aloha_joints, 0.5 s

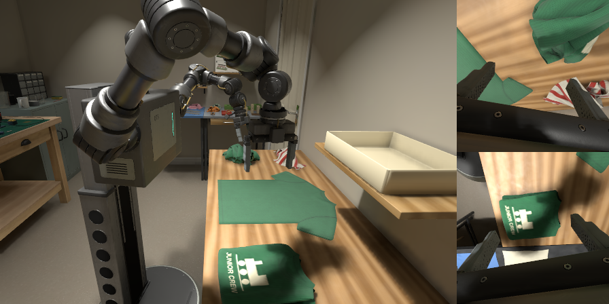R joints 139 20 -127 103 -63 41 -124, 504 -193 303, 0 0 -100, 93 37 0, 110. L joints 6 110 -12 122 -57 12 103, 385 517 167, 26 -13 -96, 37 93 -3, 110. Torso joints 681. Base. Camera 485 -828 566, -13 93 -34, 99 15 2
[0.109, 1.912, -0.210, 2.135, -1.003, 0.205, 1.802, 1.00, 2.433, 0.345, -2.221, 1.802, -1.095, 0.713, -2.160, 1.00, 0.681, 0.000, 0.000, 0.000]

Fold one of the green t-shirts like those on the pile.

[0.508, 1.686, -0.513, 2.115, -1.032, 0.162, 1.326, 1.00, 2.434, 0.345, -2.221, 1.802, -1.095, 0.713, -2.161, 1.00, 0.680, 0.000, 0.000, 0.000]
